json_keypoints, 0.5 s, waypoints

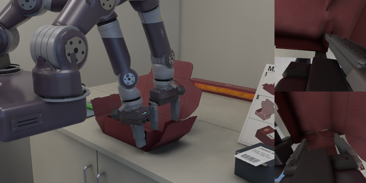R 488 -112 86, 6 1 -100, 100 3 6, 94. L 381 -106 35, 12 -15 -98, 1 -99 15, 0. Base. Camera -343 -918 486, 64 73 -25, 75 -66 -1
{"right": {"points": [480.9, -113.4, 205.7, 431.0, -114.0, 82.6, 544.7, -110.8, 89.2]}, "left": {"points": [367.1, -88.1, 152.6, 381.5, -115.7, 36.3, 381.2, -96.0, 33.3]}, "base": [0.0, 0.0, 0.000]}

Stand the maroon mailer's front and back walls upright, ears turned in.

{"right": {"points": [476.1, -117.6, 193.9, 433.8, -118.6, 73.1, 522.7, -115.9, 74.7]}, "left": {"points": [364.0, -82.5, 164.6, 378.3, -110.3, 48.3, 378.0, -90.5, 45.3]}, "base": [0.1, -0.2, 0.000]}
